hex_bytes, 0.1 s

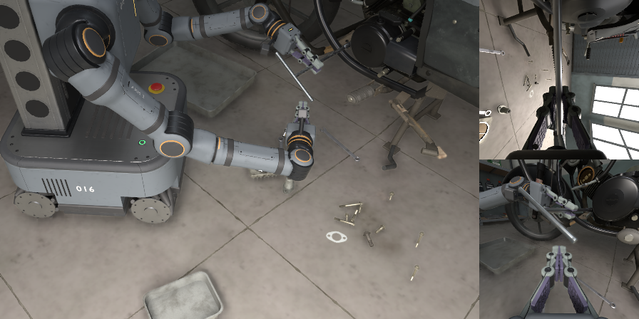R 191 944 1131, 14 0 99, 99 0 -14, 0. L 230 874 1236, 67 30 -67, 21 -95 -22, 9. Camera 1190, 1 72 70, 100 -1 0

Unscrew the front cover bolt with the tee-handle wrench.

800800800800800800FFF804808803800800800FFF
